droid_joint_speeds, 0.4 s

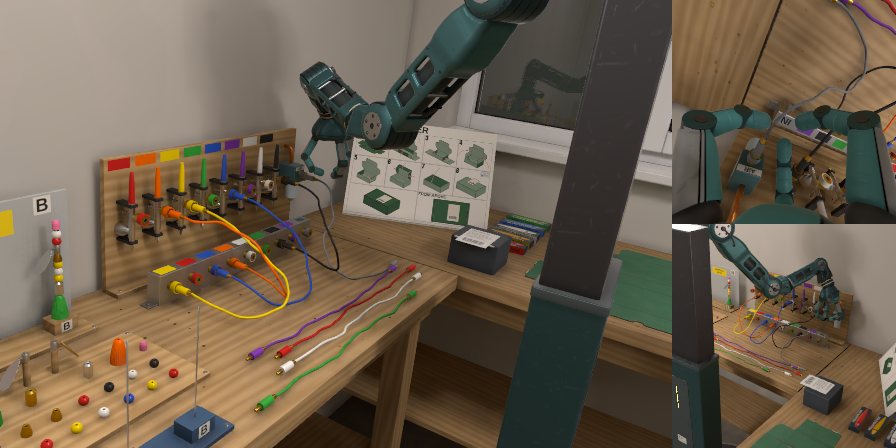R joints 26 35 73 -38 -94 -119, 493 -284 1028, -5 0 -100, 11 99 0, 31, tips 0 -26 136, 20 11 136, -20 11 136. Torso joints 836. Base. Camera -167 1000 1403, 42 -85 -32, -88 -47 10

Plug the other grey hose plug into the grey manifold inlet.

[0.02, -0.51, 0.60, -0.15, -0.40, 0.41, 0.80, 0.000, 0.000, 0.000, 0.000, 0.000, 0.000, 0.000, 0.000, 0.000, 0.000, 0.000, 0.000, 0.000]
